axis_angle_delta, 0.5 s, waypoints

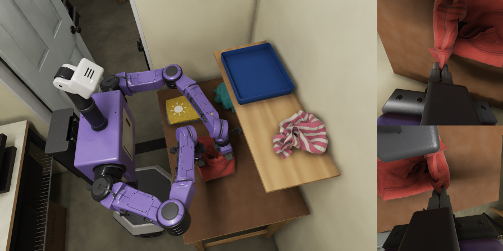R 427 -109 135, 22 -18 -96, 8 -98 20, 7. L 560 -98 134, 22 -18 -96, -8 98 -20, 8. Base. Camera 404 -574 1223, -1 53 -85, 99 -12 -8

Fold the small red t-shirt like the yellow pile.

right position: -0.5 5.7 -0.5; rotation: -0.99 -0.10 -0.02 5.1; gripper: 0.7
left position: -0.6 5.7 -0.4; rotation: -1.00 -0.08 0.00 5.3; gripper: 0.7
base: 0.0 0.0 0.0
